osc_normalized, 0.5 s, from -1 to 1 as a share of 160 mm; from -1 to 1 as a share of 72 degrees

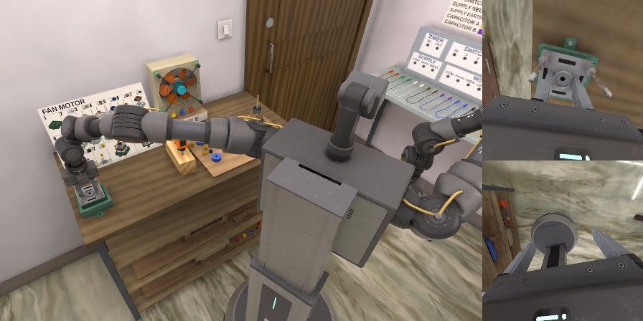R 342 -180 914, 0 0 -100, 0 -100 0, 110. L -285 766 887, 0 1 -100, 93 -36 0, 37. Base. Camera -587 -133 1762, 61 42 -67, 58 -81 2

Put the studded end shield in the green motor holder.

[0.000, 0.000, 0.000, 0.000, 0.000, 0.000, -1.00, -0.001, -0.051, -0.021, -0.001, 0.000, 0.013, 0.48, 0.000, 0.000, 0.000]
